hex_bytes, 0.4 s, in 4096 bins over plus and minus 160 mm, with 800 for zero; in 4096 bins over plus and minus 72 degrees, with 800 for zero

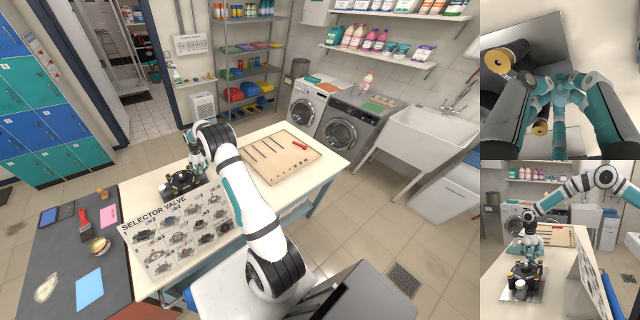R -242 760 688, 0 100 1, 82 0 -57, 23, tips 0 -18 146, 17 -7 146, 13 15 146, -13 15 146, -17 -7 146. Base. Head -33 44. Camera 856, 0 70 71, 100 0 0

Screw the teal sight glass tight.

8058017FC7FE8027EFD5B7F37A382786179F83889B84183A7D1880838771800841800800800800800
